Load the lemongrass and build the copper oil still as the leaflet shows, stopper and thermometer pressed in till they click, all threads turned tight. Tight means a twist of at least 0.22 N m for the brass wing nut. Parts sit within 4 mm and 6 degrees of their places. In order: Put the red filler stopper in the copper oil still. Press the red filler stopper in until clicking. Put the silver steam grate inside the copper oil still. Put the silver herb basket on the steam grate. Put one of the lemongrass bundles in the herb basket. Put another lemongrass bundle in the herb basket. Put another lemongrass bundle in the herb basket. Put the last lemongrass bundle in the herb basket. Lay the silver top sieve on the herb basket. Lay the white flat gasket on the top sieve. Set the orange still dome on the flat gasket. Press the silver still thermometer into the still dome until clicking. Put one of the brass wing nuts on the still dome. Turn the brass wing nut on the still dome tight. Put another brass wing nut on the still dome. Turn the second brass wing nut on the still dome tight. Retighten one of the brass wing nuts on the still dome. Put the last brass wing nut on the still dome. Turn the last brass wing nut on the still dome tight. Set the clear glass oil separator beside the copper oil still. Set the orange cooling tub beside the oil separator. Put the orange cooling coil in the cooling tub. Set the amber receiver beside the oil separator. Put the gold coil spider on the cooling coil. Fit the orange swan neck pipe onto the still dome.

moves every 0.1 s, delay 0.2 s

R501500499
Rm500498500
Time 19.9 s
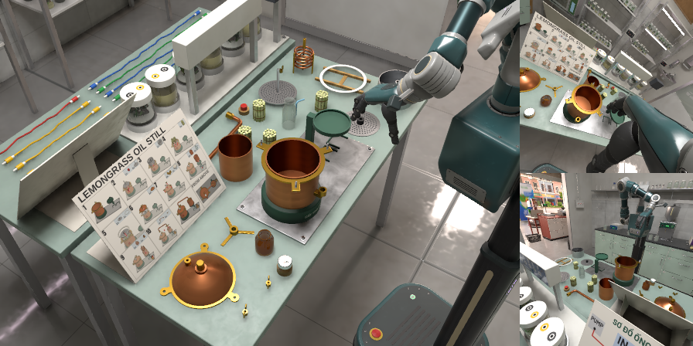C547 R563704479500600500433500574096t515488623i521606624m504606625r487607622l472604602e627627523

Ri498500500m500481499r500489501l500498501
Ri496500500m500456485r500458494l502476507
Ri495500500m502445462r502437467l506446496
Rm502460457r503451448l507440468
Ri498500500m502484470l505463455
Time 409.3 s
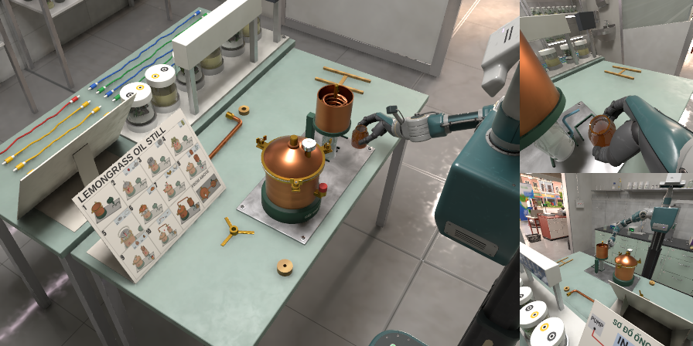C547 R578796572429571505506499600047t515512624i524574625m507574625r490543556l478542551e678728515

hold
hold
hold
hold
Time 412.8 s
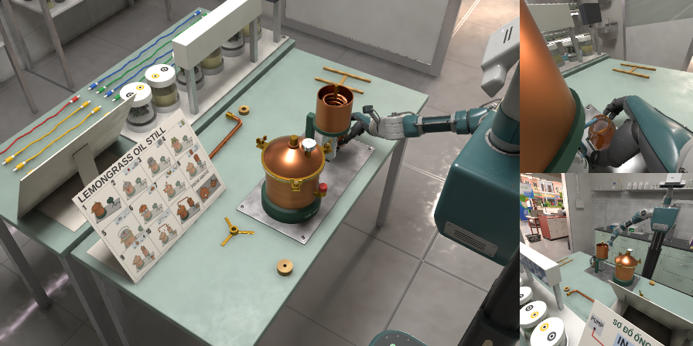C547 R564801580429571505506500600067t515505625i524588625m506587626r490541563l478540556e664734518

Rl501500502
Rr500500502
R505494498t500505500i500495500m500494500l501499502
R514486498t500510500i500489500m500489500
R521478498t500511500i500488500m500489500
R524474497t500509500i500495500m500495500
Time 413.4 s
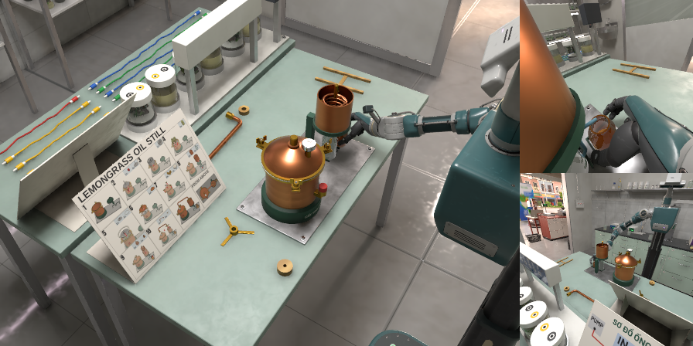C547 R565800580429571505506500600065t515506625i524587625m506586626r490541566l479539559e665734518

R519467497500499499500t500503500i500497500m500497500
R511456498501497498500t500498500i500499500m500499500e516454516
R504447499502496497500t500503499i500496499m500496499r500500499l500501499
R501444499502495496500t500502500i500499500m500499500
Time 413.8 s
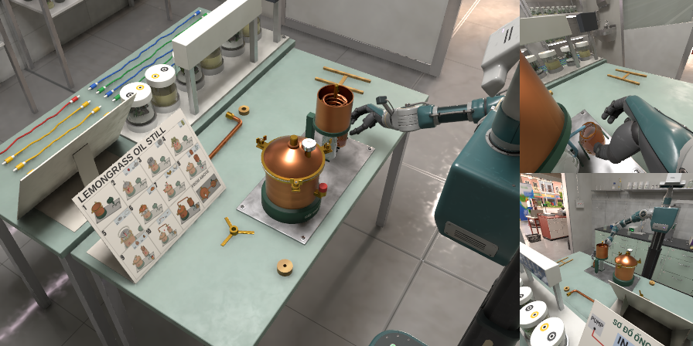C547 R574789579430571505506500600044t515517625i524576625m506576626r490541566l479539560e675723520

R499443499502494495500t500504500i500498500m500498500
R500442499502494495500t500501500i500501500m500501500l500500501
R499442498501495495500i500501500
R497443496502495495500t500499500
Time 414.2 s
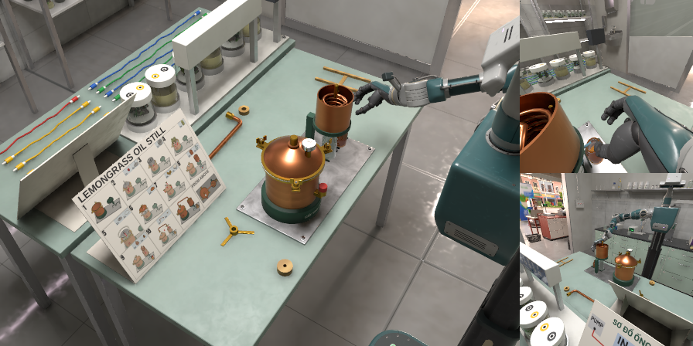C547 R575767579434575502499496600040t515519624i524574625m506574625r490541566l479539559e679701527

R493445489502494495500
R488450479502493494500
R481459469502493494500
R475472460502493494500
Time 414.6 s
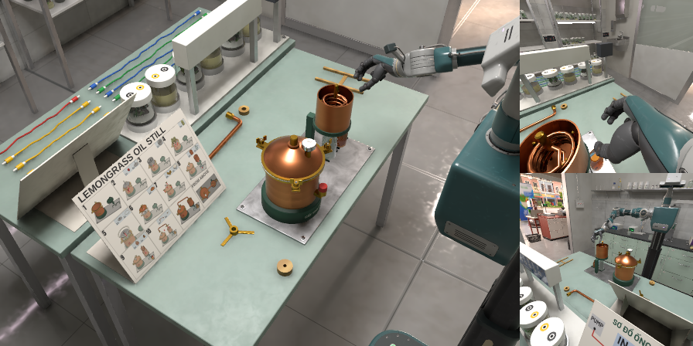C547 R573740576440580499490494599040t515519624i524575625m506575625r490541566l479539560e681683528

R472485454502493495500
R470493452502494495500
R469497451502495495500
R469499450502495496500
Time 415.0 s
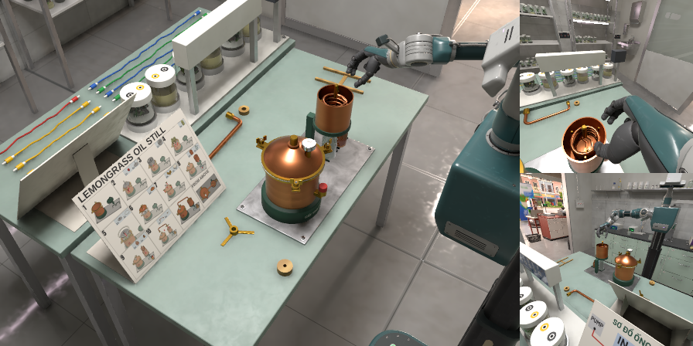C547 R564730562447585496481493598040t515519624i524575625m506575625r490541566l479539560e677693529

R470500450502495496500e454536505
R470500451502495495500e449530504
R468499452502495495500e443527502
R465499454502494495500
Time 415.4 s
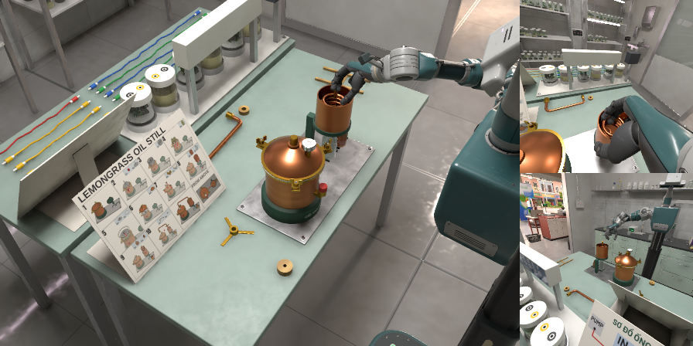C547 R551730541453588495474492596040t515519624i524575625m506575625r490541566l479539560e659714532

R462499456502494495500
R459500459502495496500
R457500462502495496500
R455499465502495495500e441500488
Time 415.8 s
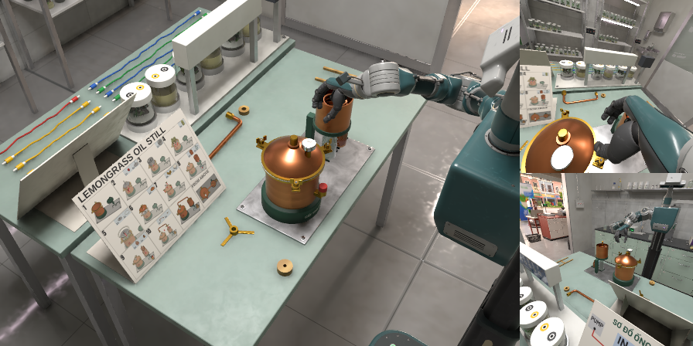C547 R534730521461592494465491593040t515519624i524575625m506575625r490541566l479539560e626726531

R453499467502495495500e443495486
R452499469502495496500
R452499470502495496500
R451499470502495496500
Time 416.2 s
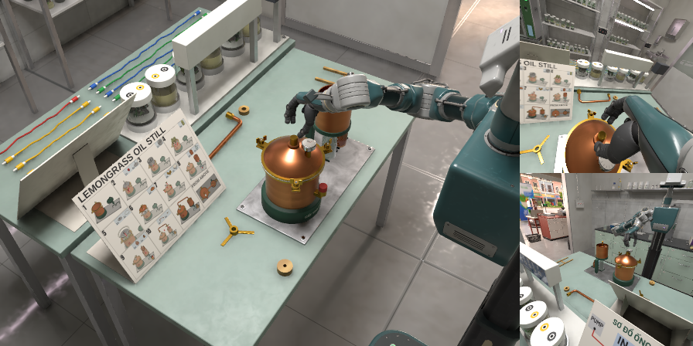C547 R514730507468595494457492590040t515519624i524575625m506575625r490541566l479539560e601725525

R451501470502494496500
R452504471502494496500e459486474
R455512473502494495500e464487474
R458523475502494495500e471493473
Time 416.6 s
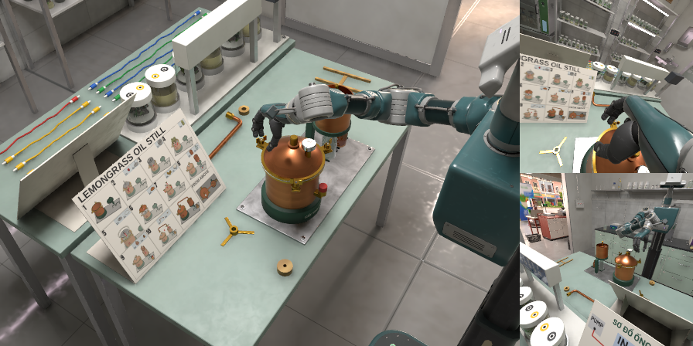C547 R494731495475597494450493586040t515519624i524575625m506575625r490541566l479539560e581720514

R467536480502494495500e481502476
R478547487503494495500e491509482
R489554493502494496500
R496556497502494496500
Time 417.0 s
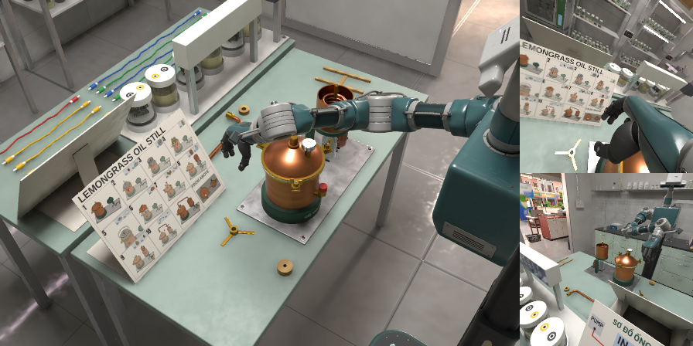C547 R479740486483598495443495582040t515519624i524575625m506575625r490541566l479539560e572718506

R500557499502495496500
R501557500502495496500
R501557499501495496500e504514490
R500556499501495496500e502512488
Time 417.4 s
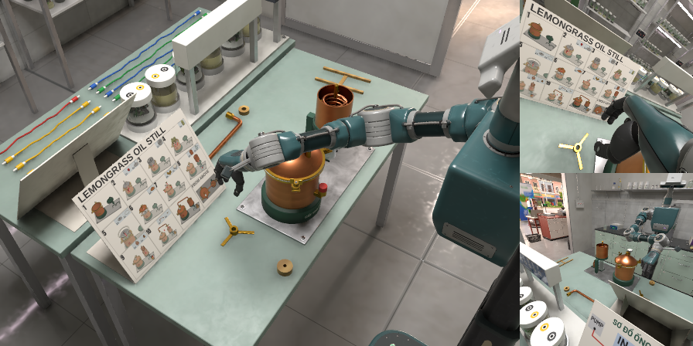C547 R475766485492600498435497576040t515519624i524575625m506575625r490541566l479539560e573728499

R500553499502495496500e500511486
R501547499502496497500e497505488
R501536499e495498493
R501525499500499500500e494495496
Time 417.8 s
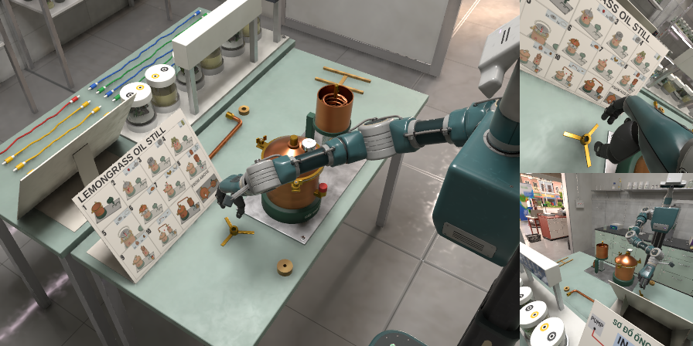C547 R476787485498600499430499571040t515519624i524575625m506575625r490541566l479539560e573731495

R501515500e495497498
Re497498499
R501501499500500500500
hold
